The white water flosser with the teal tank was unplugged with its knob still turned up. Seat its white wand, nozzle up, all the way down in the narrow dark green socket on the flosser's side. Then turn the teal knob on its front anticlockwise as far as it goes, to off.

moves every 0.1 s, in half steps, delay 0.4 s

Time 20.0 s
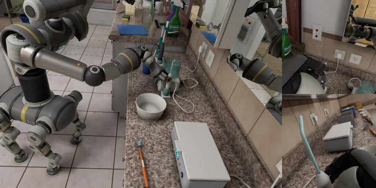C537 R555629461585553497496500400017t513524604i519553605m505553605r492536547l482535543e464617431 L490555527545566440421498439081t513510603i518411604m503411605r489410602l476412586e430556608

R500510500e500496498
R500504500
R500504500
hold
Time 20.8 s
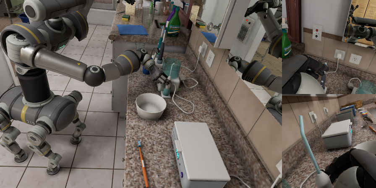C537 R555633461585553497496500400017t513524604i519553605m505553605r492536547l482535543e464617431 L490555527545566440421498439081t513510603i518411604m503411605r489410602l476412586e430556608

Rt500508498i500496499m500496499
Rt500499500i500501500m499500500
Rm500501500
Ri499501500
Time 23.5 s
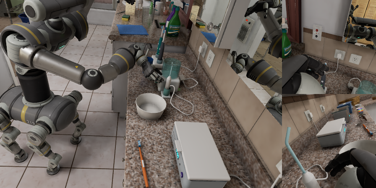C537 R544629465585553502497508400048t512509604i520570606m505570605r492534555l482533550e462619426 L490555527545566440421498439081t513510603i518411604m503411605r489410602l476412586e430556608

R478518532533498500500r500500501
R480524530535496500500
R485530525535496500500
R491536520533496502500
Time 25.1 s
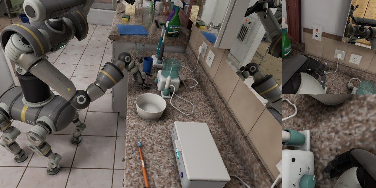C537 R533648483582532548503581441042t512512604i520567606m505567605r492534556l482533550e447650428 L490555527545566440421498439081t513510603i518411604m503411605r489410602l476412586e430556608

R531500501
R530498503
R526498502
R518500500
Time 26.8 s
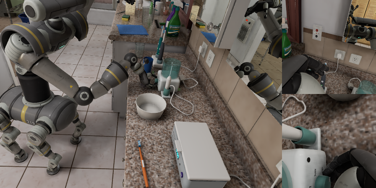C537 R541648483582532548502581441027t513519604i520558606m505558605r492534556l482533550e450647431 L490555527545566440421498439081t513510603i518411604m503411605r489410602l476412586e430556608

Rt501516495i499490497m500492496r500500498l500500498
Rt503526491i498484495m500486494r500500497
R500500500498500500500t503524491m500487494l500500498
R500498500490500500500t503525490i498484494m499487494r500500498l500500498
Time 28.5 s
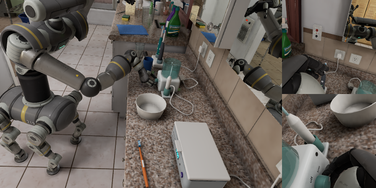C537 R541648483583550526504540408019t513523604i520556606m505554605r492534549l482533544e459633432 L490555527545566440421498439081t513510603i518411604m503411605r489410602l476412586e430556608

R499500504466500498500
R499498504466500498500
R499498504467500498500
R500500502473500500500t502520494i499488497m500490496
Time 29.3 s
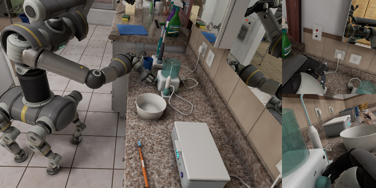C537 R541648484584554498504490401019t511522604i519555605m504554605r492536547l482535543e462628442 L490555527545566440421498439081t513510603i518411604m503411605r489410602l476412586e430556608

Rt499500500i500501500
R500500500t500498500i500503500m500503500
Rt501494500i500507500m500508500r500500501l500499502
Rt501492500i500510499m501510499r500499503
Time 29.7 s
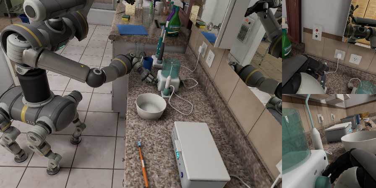C537 R541648484584554494504483402023t511520604i519557606m504556605r492536547l482535543e462627443 L490555527545566440421498439081t513510603i518411604m503411605r489410602l476412586e430556608

Rt501495501i500506500m501507500r500497504l500498505
Rm501503500r500499505l500500503
Rl500500502
Rr500500502l501500501
Rr500500502l500500501
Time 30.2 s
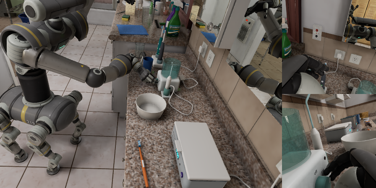C537 R541648484584554494504483401035t512515604i519564605m504563605r492535548l482534544e462627443 L490555527545566440421498439081t513510603i518411604m503411605r489410602l476412586e430556608

Rl500500501
R500500498510500500500r500500502l500500501e500496492
R499500498520500501500l500500501
R499498498529500501500
R499500498535500500500l501500501
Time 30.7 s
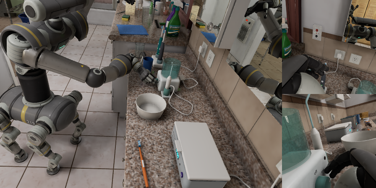C537 R541648484584554494504483401040t512513605i519566606m505566605r492534553l482533548e462627443 L490555527545566440421498439081t513510603i518411604m503411605r489410602l476412586e430556608

R499500496535500500500
R499502498534500502500e497504472
R499500498534500502500
R499500498535500500500
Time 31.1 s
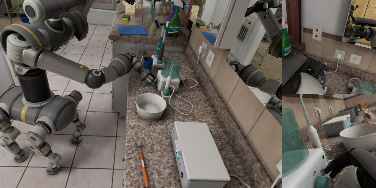C537 R541648484584554501504496400040t512513605i519566606m505566605r492534555l481533549e462628441 L490555527545566440421498439081t513510603i518411604m503411605r489410602l476412586e430556608

R499502496537500501500
R501502496537498501500
R500502498534500502500
R500500498534500502500e481534495
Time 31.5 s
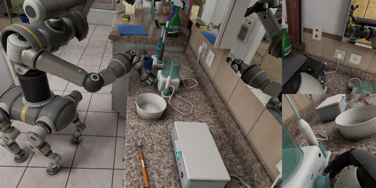C537 R541648483583553515504522403040t512513605i519566606m505566605r492534555l482533549e461630436 L490555527545566440421498439081t513510603i518411604m503411605r489410602l476412586e430557608

R500502498535500500500e475542500
R501502496535500500500
R503502497535500500500
R502502499535500500500
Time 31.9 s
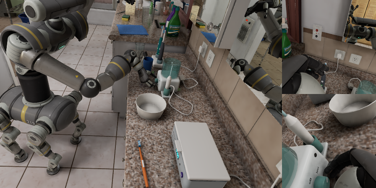C537 R541648483583548529504547412040t512513605i519566606m505566605r492534555l482533549e458635432 L490555526545566440421498439081t513510603i518411604m503411605r489410602l476412586e430557608

R500504498531500501500
R500502498526500502500
R500500500516500500500
hold
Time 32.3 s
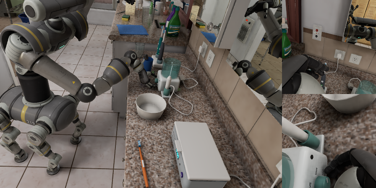C537 R541648483582540541503568427040t512513605i519566606m505566605r492534555l482533549e453642431 L490555527545566440421498439081t513510603i518411604m503411605r489410602l476412586e430556608

hold
hold
R502502500500498500500
Rt500502500i501498500m500498500
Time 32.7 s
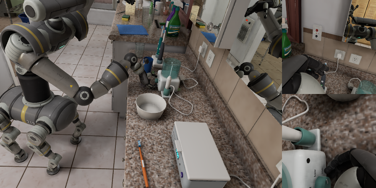C537 R541648483582532548502581441040t512513605i519566606m505566605r492534555l482533549e451646430 L490555527545566440421498439081t513510603i518411604m503411605r489410602l476412586e430556608

Rt500506500i501495500m500495500
Ri501494500
Rt500505500i500494500m500495500
Rt500505500i500494500m500495500
Rt500505500i500494500m500495500
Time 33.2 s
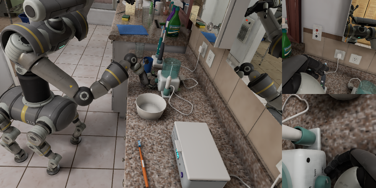C537 R541648483582532548503581442039t512514605i520565606m505565605r492534555l482533549e450646430 L490555527545566440421498439081t513510603i518411604m503411605r489410602l476412586e430556608

Rt500505500i500493500m500495500
Rt500500499i500493499m500495500
Rt500502499i500497499m500499500
Rt501514496i499493498m500496498r500500499
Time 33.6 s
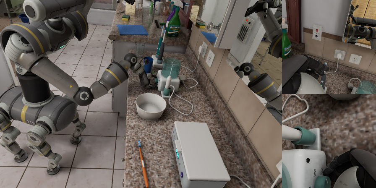C537 R541648483582532548503581442026t512520605i520559606m505558605r492534555l482533549e450646430 L490555527545566440421498439081t513510603i518411604m503411605r489410602l476412586e430556608

Rt503525492i499489496m500492496r500500498l500500498
Rt504532487i498484494m499487494r500500497
R500500500498498500500t503526490i498485495m499489495
R500500500488498499500t502521493i498487496m499491496r500500498l500500498
R500500502475500500500t502520493r500500498
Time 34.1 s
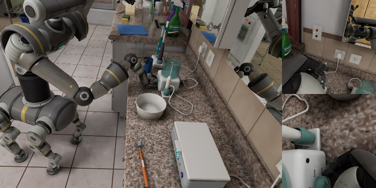C537 R541648483582532548503581442022t512521604i520556606m505555605r492534555l482533549e450646430 L490555527545566440421498439081t513510603i518411604m503411605r489410602l476412586e430556608

R499498504467500498500r500500498l501501498e517476506
R501498504466500498500r500500498l501501498
R501498502463500499500t500521493i498485496r500500498
R501498502461500499500t499523492i498484495m500489496r500500498l500500498e523464506
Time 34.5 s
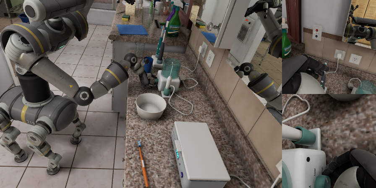C537 R541648483581533548504579439019t513523604i520556605m505555605r492533552l482533547e451646430 L490555526545566440421498439081t513510603i518411604m503411605r489410602l476412586e430556608

R501498502461500499500t499526490i498482494m500488495r500501498e524458502
R500498502461500499500t499527489i497481493m500487494
R499498504461500499500l500501499
R501498504463500499500r500501499
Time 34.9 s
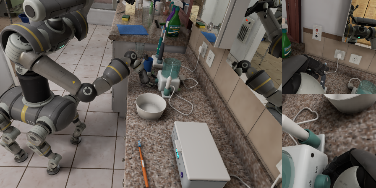C537 R541648483582543538505562421019t515524604i520557606m504555605r492533550l483534545e454641432 L490555526545566440421498439081t513510603i518411604m503411605r489410602l476412586e430556608

R499500504463500499500
R499500504462500497500t500524491i499483495m501488495
R499500504462500497500t499520493i499485496m501490496r499501499
R499500506463500499500t499519494i499486496m501491496
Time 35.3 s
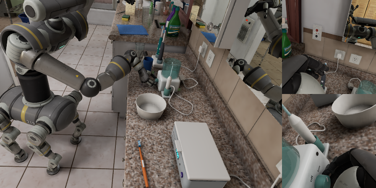C537 R541648483583551525505537407019t514524604i519557606m504555605r492534548l482534543e458634434 L490555527545566440421498439081t513510603i518411604m503411605r489410602l476412586e430556608

R500498506463500499500t499521493
R501498504463500499500t500524491i498484495m499489495r500501500e509482523
R501500504466500498500t502527489i497484494m499488494
R501500504471500499500t502529488i497484494m499487494
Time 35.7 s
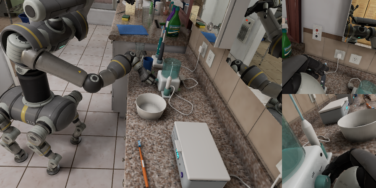C537 R541648483584554510506510401019t513524604i520557606m505555605r492535547l482535543e460631438 L490555527545566440421498439081t513510603i518411604m503411605r489410602l476412586e430556608

R500500502484500500500
R500500500i498483494
hold
hold
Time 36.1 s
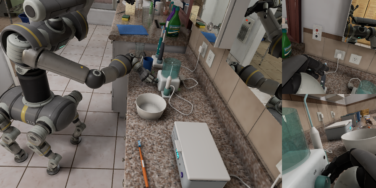C537 R541648484584554495505483402019t512523604i520556606m505555605r491536547l482535543e462628443 L490555527545566440421498439081t513510603i518411604m503411605r489410602l476412586e430556608

Rt500514496i499491498m500493498
Rt500499500i500499500m500499500
Ri500501500m500501500
hold
Rt500500499i500501500m500501500
Ri500501500m500501500
Rt500496500i500505500m500505500
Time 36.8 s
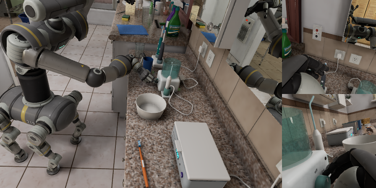C537 R541648484584553491505476403022t513522604i519557606m504555606r492536547l482535543e462628444 L490555527545566440421498439081t513510603i518411604m503411605r489410602l476412586e430556608

Rt499491500i500509499m501509499r500500503l500499501
Rt499489501i500512499m501511500r500498505l500498504
Ri500507499r500499503l500499503
Rt500496500i500502500r500499504l500499502
Rr500499504l500499504
Rt500498500i501501501m500502500
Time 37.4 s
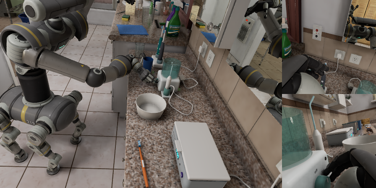C537 R541648484584553491505476403031t513518604i519563606m504561605r492536548l482535543e462628444 L490555527545566440421498439081t513510603i518411604m503411605r489410602l476412586e430556608

Ri501501500r500500502
Rr500500501l501500501
hold
R490498500t500498500i500503500m500503500
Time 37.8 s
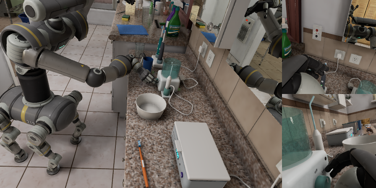C537 R541648484584553491505476403046t512510604i519569605m505569605r492534553l482533547e462628444 L490555527545566440421498439081t513510603i518411604m503411605r489410602l476412586e430556608

R476496498
R455488497502500500500t500497500i500503500m500503500e499500471
R438478499508498500500t500497500i500502500m500503500e490518465
R438468499518498500500t500497500i500502500e468568480
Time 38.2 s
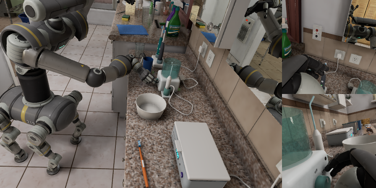C537 R541648484584553491505476403049t512508605i520570605m505570605r492534555l482533550e462628444 L490555527545566440421498439081t513510603i518411604m503411605r489410602l476412586e430556608

R451462496529500501500t500497500i500503500m500503500e454594503
R465460491534502502500t500497500e456582518
R475458494535502500500t500496500i500504500m500503500e465558526
R478464497531502501500m500503500e472542530
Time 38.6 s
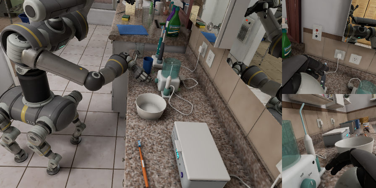C537 R531645484584553495506480402056t512505605i520574605m505574605r492534555l482533550e461629439 L490555527545566440421498439081t513510603i518411604m503411605r489410602l476412586e430556608

R484474498522500501500t500496500i500504500m500504500e479530528
R488486497515500500500e484522521
hold
R500498500
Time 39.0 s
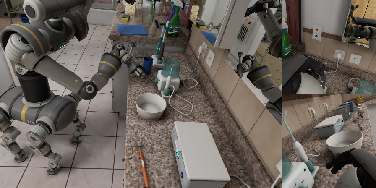C537 R523636483584554507506505400064t512501605i520578605m505577605r492534555l482533550e452646441 L490555526545566440421498439081t513510603i518411604m503411605r489410602l476412586e430556608

hold
hold
hold
hold
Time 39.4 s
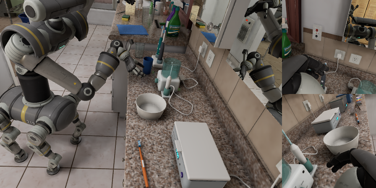C537 R521633482583554512505514401070t512498605i520581605m505580605r492534555l482533550e449651445 L490555526545566440421498439081t513510603i518411604m503411605r489410602l476412586e430556608

hold
hold
hold
hold
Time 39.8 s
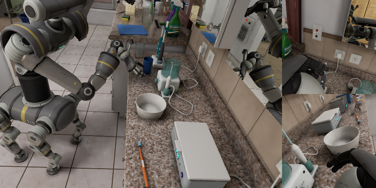C537 R521633483583554512505514401070t512498605i520581605m505580605r492534555l482533550e449651445 L490555527545566440421498439081t513510603i518411604m503411605r489410602l476412586e430556608

hold
hold
hold
hold
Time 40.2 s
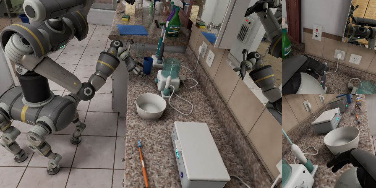C537 R521633483583554512505514401070t512498605i520581605m505580605r492534555l482533550e449651445 L490555527545566440421498439081t513510603i518411604m503411605r489410602l476412586e430556608

done
